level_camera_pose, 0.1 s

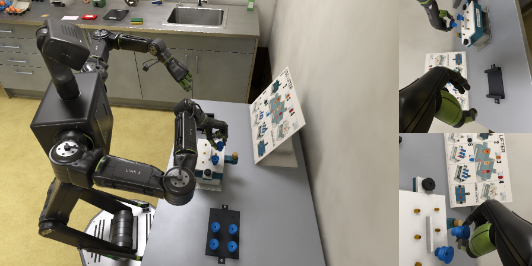R 88 767 714, 30 87 -40, 79 0 61, 11, tips 15 29 124, 15 64 125, 7 44 63, -10 42 56, -22 42 51. L -59 738 1079, 47 85 25, -47 0 88, 39, tips 16 -20 124, 23 -73 125, 7 -74 125, -10 -40 66, -21 -39 59. Base. Camera 938, 1 70 71, 100 -1 0
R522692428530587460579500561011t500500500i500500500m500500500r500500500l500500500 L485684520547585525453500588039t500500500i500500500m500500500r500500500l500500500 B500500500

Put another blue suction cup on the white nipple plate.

R518693430530587461579500561000t502520494i503481493 L485684520547585525453500588038t501500500i500501500m500501500
